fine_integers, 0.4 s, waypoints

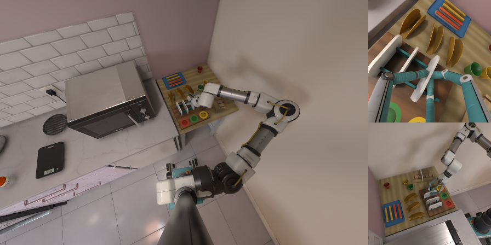R 604 -156 986, 56 15 -82, 31 -95 4, 1, tips 0 -8 199, 2 5 199, -5 4 198. Base. Camera 89 -17 1815, 38 -6 -92, -16 -99 0
60437,-15563,98613,-29027,-4823,-9300,60,0,-837,19852,234,470,19875,-478,438,19809,0,0,0

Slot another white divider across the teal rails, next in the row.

60479,-15564,95810,-29030,-4810,-9298,3325,0,1550,18851,-2456,-1351,18275,2259,-1281,18338,-7,-1,0
